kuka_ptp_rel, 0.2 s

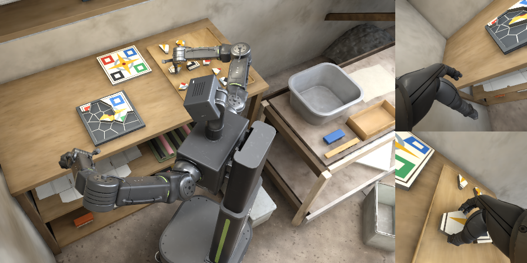R joints 102 78 -116 99 52 -71 88, 504 -504 33, 0 0 -100, 56 -83 0, 55, tips 13 4 105, 20 74 106, 6 71 105, -8 33 50, -18 33 45. L joints -33 134 16 116 78 -25 57, 519 269 110, 0 -1 -100, -98 18 0, 79, tips 13 7 104, 20 -85 106, 5 -85 105, -8 -34 55, -18 -33 50. Torso joints 636. Base. Camera -242 790 1492, 25 -54 -80, -87 -48 6

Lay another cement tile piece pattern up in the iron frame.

R: PTP_REL {A1 1.36, A2 0.53, A3 1.34, A4 1.80, A5 0.86, A6 -1.63, A7 -2.28}
R: GRIP(40.5)
R: SET_little({little_x -0.2, little_y 0.1, little_z -1.4})
L: GRIP(78.9)
